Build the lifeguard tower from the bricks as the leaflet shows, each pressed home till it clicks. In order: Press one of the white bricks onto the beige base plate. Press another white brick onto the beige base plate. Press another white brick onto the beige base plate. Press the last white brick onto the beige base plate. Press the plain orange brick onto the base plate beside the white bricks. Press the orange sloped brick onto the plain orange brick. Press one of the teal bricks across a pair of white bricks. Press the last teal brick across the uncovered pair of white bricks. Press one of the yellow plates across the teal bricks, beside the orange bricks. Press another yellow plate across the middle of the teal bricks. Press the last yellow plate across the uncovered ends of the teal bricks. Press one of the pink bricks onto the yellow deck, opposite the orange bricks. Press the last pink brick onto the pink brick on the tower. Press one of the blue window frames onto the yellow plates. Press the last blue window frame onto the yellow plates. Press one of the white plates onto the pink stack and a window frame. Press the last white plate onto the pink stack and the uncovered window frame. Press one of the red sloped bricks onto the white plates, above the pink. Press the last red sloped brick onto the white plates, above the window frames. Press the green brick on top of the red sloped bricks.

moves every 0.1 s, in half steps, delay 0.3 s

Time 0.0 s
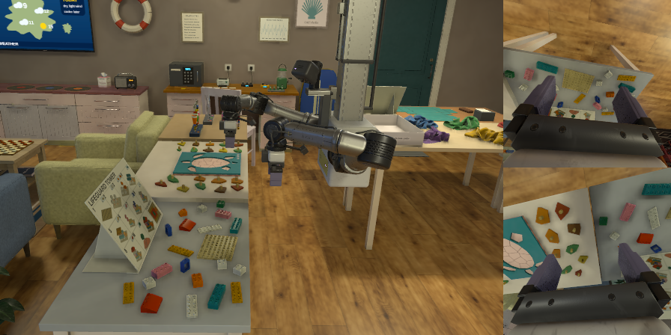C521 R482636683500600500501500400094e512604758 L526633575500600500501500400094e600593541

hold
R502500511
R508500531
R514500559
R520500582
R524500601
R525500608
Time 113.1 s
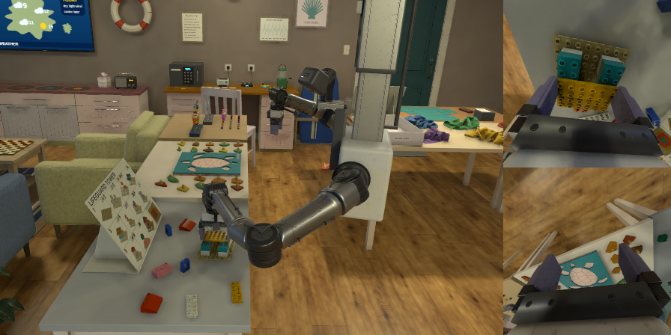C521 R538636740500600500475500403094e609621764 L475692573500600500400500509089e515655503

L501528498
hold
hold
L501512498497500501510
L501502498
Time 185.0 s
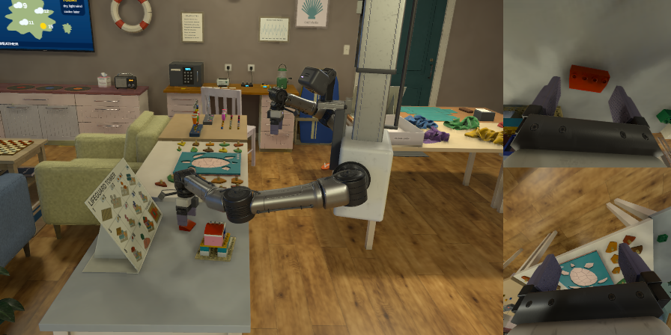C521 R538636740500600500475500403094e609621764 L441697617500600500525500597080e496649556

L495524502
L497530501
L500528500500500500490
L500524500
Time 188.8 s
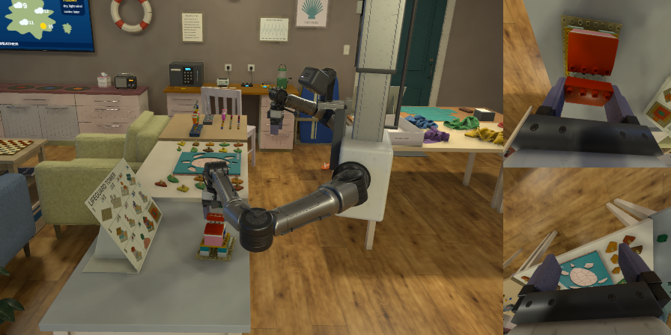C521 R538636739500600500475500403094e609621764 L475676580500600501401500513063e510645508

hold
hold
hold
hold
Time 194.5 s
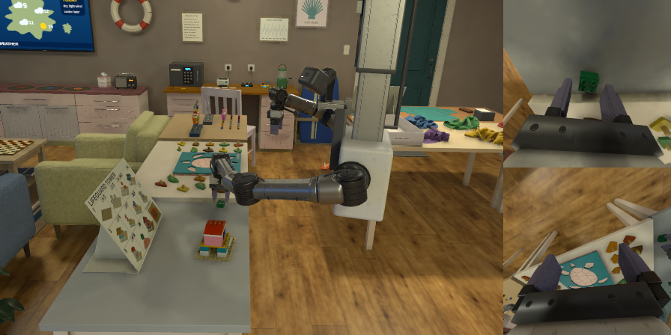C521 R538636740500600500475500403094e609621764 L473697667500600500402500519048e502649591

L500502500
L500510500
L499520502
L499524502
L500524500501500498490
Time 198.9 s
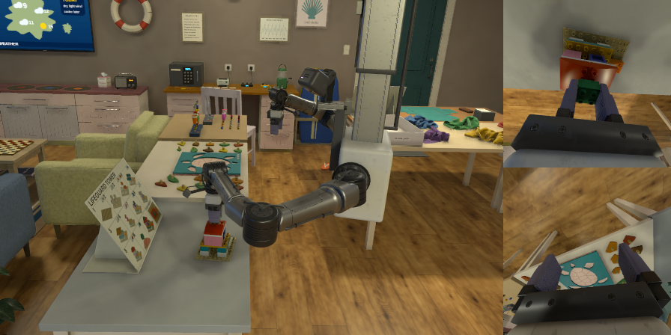C521 R538636740500600500475500403094e609621764 L474673574500600500511500599031e512637502

hold
L498502499498500499500
L498504499
L500504500499500497500
L500504500
L500506500
L500506500
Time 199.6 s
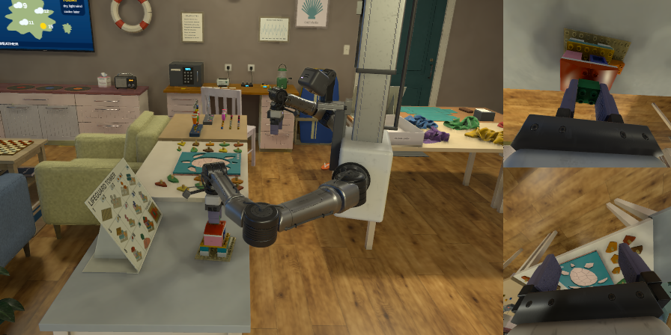C521 R538636740500600500475500403094e609621764 L474673574500600499511501599031e512638503

L500504500
L500504500
hold
hold
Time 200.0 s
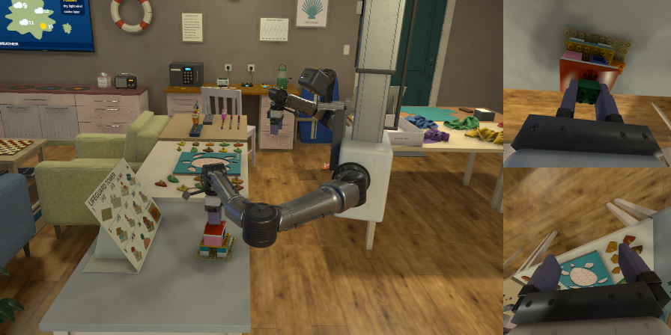C521 R538636740500600500475500403094e609621764 L474674574501600499511501599031e512638503

L500508500
L500512500
L500514500
L500516500
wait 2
L500506500500498500510
L500502500500498500512
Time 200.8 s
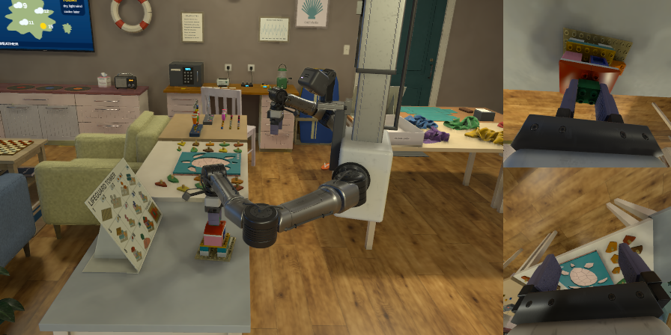C521 R537636739500600500475500403094e609621764 L474675574501600499511500599031e512638503

L500500500500500500500
hold
hold
hold
hold
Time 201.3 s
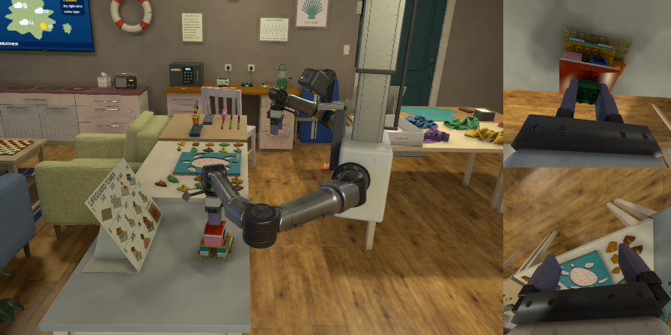C521 R538636740500600500475500403094e609621764 L474675574501600499510501599033e512638503

L500498500
L500484500
L502466501
L516446504
L531432508500500500540e498464499
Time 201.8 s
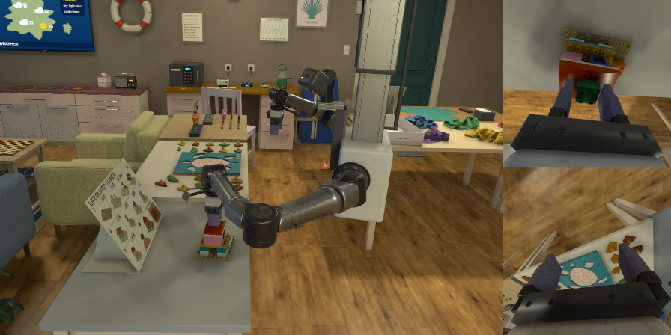C521 R538636740500600500475500403094e609621764 L474675574501600499510501599043e512638503

L543424510500500500540e498464499
L545426511500500500540e499466502
L545440511500500500540e498472506
L539456510498500499540e499472502
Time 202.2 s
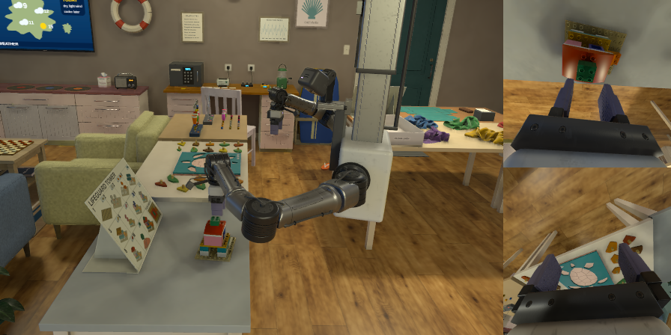C521 R538636740500600500475500403094e609621764 L478663575501600500510500599043e512634503

L529480507500500500537e503476499
L518500505e504486495
L510510502501500498500e503494497
hold
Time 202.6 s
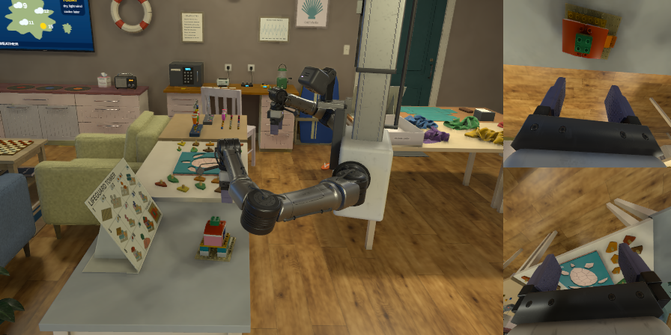C521 R538636740500600500475500403094e609621764 L487652577500600499510501599070e512628503

hold
hold
hold
hold
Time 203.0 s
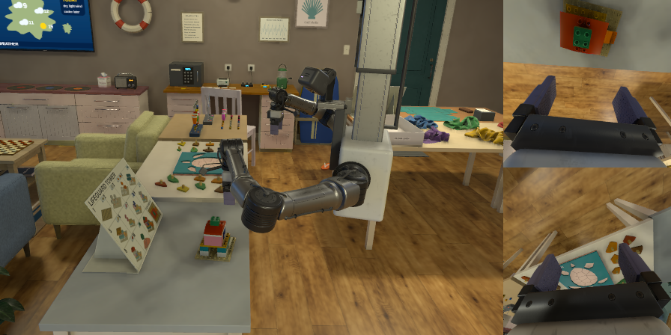C521 R538636740500600500475500403094e609621764 L489653577501600499510501599094e513626502

hold
hold
hold
hold
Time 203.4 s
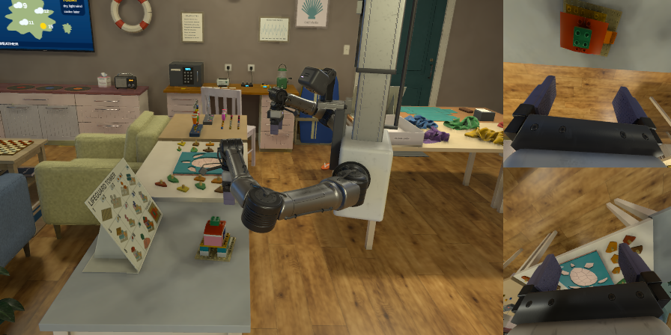C521 R538636740500600500475500403094e609621764 L489653577501600499510501599094e513625502

hold
hold
hold
hold
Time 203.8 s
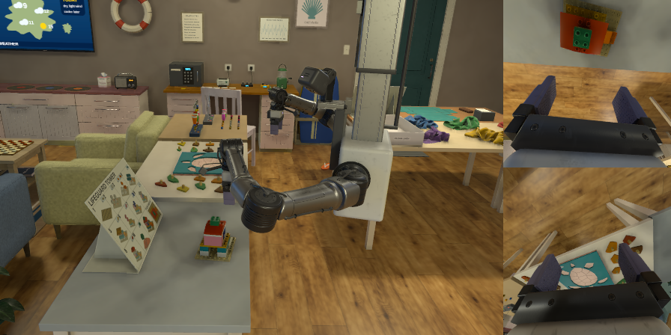C521 R538636740500600500475500403094e609621764 L489653577501600499510501599094e513625502

done
